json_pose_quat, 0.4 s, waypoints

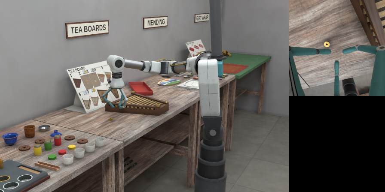R 569 -224 55, -1 0 -100, -91 -41 1, 39, tips 0 -26 167, 23 13 167, -23 13 168. Base. Camera -27 1683 687, 21 -94 -26, -97 -22 1
{"arm": {"position": [0.569, -0.224, 0.055], "rotation": [0.003, 0.839, -0.545, -0.004], "gripper": 0.039, "thumb": [0.000, -0.026, 0.167], "index": [0.023, 0.013, 0.167], "middle": [-0.023, 0.013, 0.168]}, "base": [0.000, 0.000, 0.000]}

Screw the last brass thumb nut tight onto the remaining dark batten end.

{"arm": {"position": [0.607, -0.199, 0.011], "rotation": [0.004, 0.909, -0.416, 0.001], "thumb": [0.000, -0.025, 0.167]}}
